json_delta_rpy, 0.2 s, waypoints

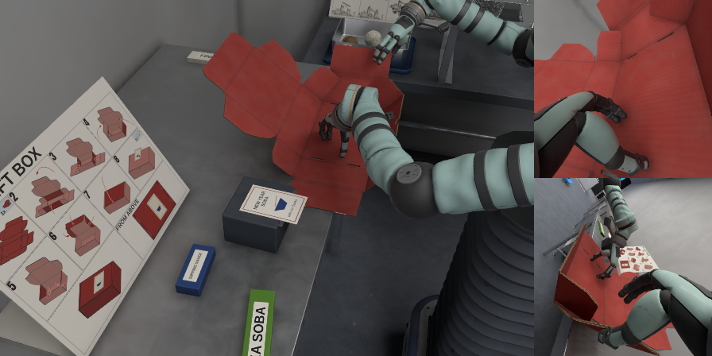R 439 -363 921, 36 24 -90, 33 87 36, 51, tips 13 7 105, 18 71 106, 4 70 105. L 511 -113 814, 1 -1 -100, -65 76 -1, 59, tips 12 -3 104, 17 -72 105, 3 -76 105. Base. Camera 384 840 1556, 22 -71 -67, -96 -29 -1

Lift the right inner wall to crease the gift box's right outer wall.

{"right": {"position": {"x": 1.6, "y": 35.7, "z": 15.5}, "rotation": {"roll": -3.6, "pitch": 6.3, "yaw": 4.8}, "grip": 0.62, "thumb": {"thumb_x": -1.7, "thumb_y": 2.0, "thumb_z": -0.8}, "index": {"index_x": 0.0, "index_y": 0.2, "index_z": 0.0}, "middle": {"middle_x": 0.0, "middle_y": 0.2, "middle_z": 0.0}}, "left": {"position": {"x": 0.3, "y": 1.1, "z": -10.8}, "rotation": {"roll": 0.6, "pitch": 0.3, "yaw": 0.1}, "grip": 0.75, "thumb": {"thumb_x": 1.1, "thumb_y": -0.2, "thumb_z": 0.3}, "index": {"index_x": 0.2, "index_y": -3.6, "index_z": 0.2}, "middle": {"middle_x": 0.2, "middle_y": -0.7, "middle_z": 0.3}}, "base": {"forward": 0.1, "left": 0.0, "turn_left": 0.0}}
